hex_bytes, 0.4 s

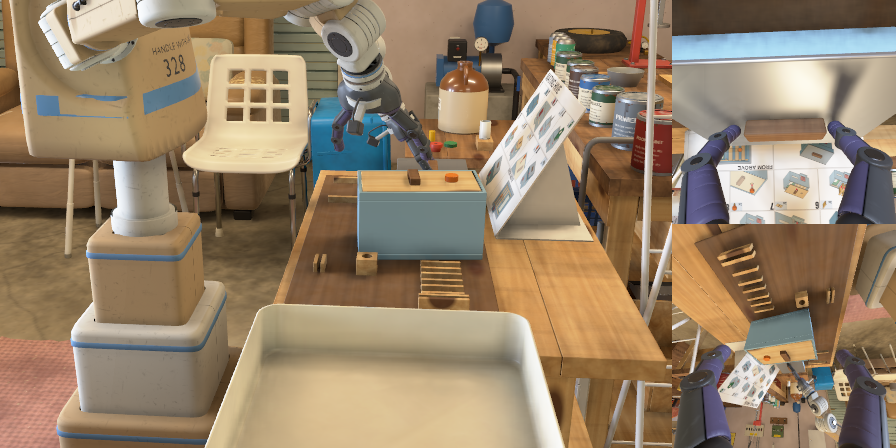R 69 342 1237, 19 84 51, -93 0 36, 125, tips 0 -71 146, 0 70 146. L 212 536 1769, 57 82 -5, 8 0 100, 102, tips 0 60 146, 0 -59 146. Base. Camera 608, 0 35 94, 100 0 0

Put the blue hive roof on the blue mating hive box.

8008008008008008000258008008008008008007FC80580480080080065C80073E7FF8008A07FE800800800
